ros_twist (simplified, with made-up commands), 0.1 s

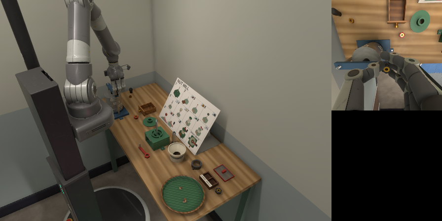R 390 290 1009, 0 0 -100, -24 -97 0, 11, tips 0 -17 172, 30 -8 171, 0 17 178, -30 16 180. Camera -253 -949 1863, 51 61 -60, 76 -65 -1

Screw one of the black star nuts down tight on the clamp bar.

twist: {linear: {x: 0.000, y: 0.000, z: 0.000}, angular: {x: 0.00, y: 0.00, z: -0.61}}
gripper: {position: 0.000}
thumb: {thumb_x: 0.000, thumb_y: 0.000, thumb_z: 0.000}
index: {index_x: 0.000, index_y: 0.000, index_z: 0.000}
middle: {middle_x: 0.000, middle_y: 0.000, middle_z: 0.000}
ring: {ring_x: 0.000, ring_y: 0.000, ring_z: 0.000}
